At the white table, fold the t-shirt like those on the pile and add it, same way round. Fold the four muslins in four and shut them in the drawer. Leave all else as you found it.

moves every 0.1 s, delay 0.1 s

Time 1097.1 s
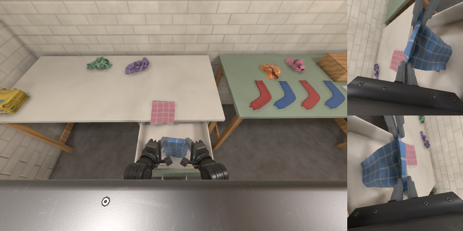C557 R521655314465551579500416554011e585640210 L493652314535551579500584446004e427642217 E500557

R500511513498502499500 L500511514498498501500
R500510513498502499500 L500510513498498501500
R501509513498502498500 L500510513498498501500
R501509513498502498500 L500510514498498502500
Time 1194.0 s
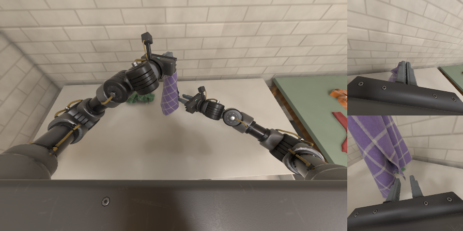C557 R515642373434536566571500570026e612620289 L501577373532524592594497467001e418605315 E500557

hold
hold
hold
hold
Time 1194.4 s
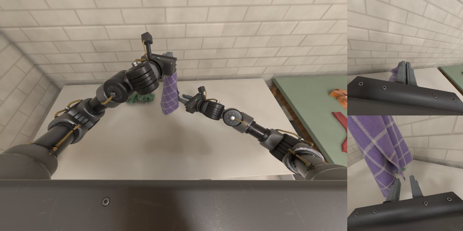C557 R515642373434536566571500570026e612620289 L501577373532524592594497467001e418605315 E500557

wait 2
R502499499500499500500
R504499498500497500500
R506498497500496500500
R508498497500495500500
R509497496500494500500
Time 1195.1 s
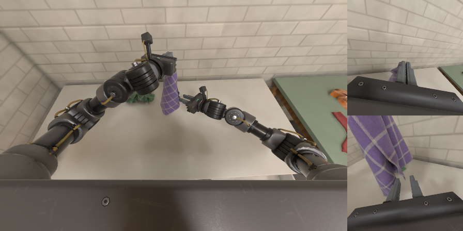C557 R516642372432536564568500573026e616618289 L501577373532524592594497467001e418605315 E500557

R509497496500493501500
R509497495501493501500
R509497496501493500500
R509498496500494500500
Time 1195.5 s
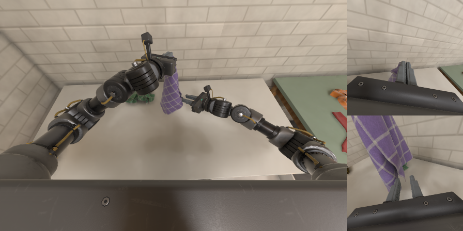C557 R520641370426535558562500579026e619615289 L501577373532524592594497467001e418605315 E500557

R509498496500494500500
R507498496500495500500
R505498498500497500500
R502499499500498500500
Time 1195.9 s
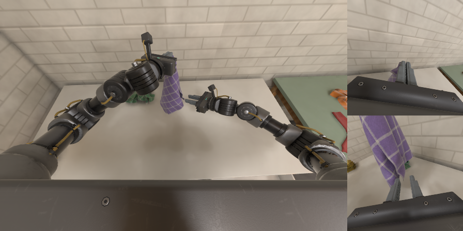C557 R523640369421535551555500584026e624611290 L501577373532524592594497467001e418605315 E500557

hold
R500500500
hold
hold
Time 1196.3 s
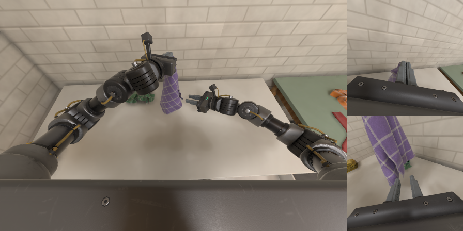C557 R524639369421535550554500584026e624611290 L501577373532524592594497467001e418605315 E500557

hold
hold
hold
hold
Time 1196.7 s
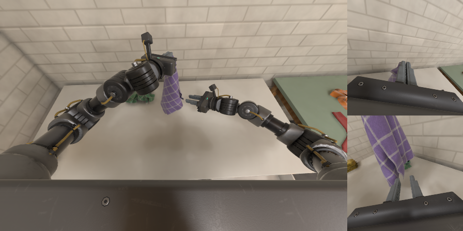C557 R524640369421535550554500584026e624611290 L501577373532524592594497467001e418605315 E500557

hold
hold
hold
hold
hold
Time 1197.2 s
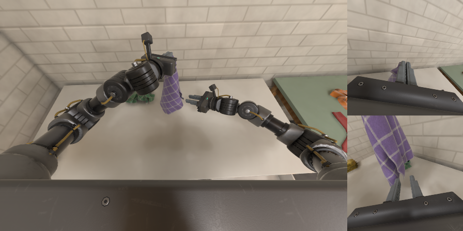C557 R524640369421535550554500584026e624611290 L501577373532524592594497467001e418605315 E500557

hold
hold
R499501501
R498502502
R496502503
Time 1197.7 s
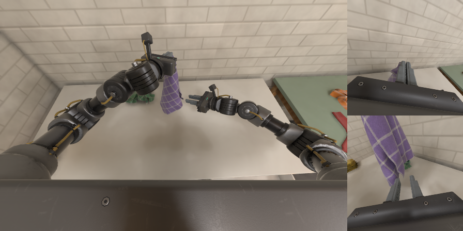C557 R523640369421535550554500584026e623611290 L501577373532524592594497467001e418605315 E500557

R495502504
R494503505501500501500
R494504506
R493504505
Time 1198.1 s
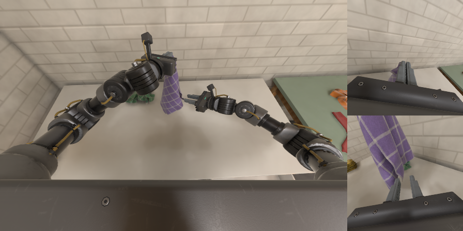C557 R522641371421534550554500584026e621612291 L501577373532524592595497467001e418605315 E500557

R493503505
R493504505
R493503505
R493503504
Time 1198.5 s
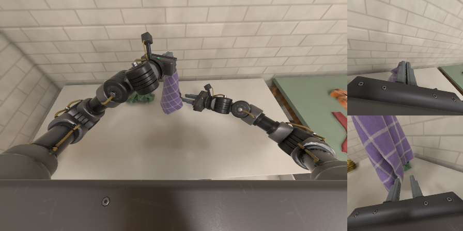C557 R518643373421534551554500584026e617613293 L501577373532524592595497467001e418605315 E500557

R493502503
R495502503
R497502502
hold
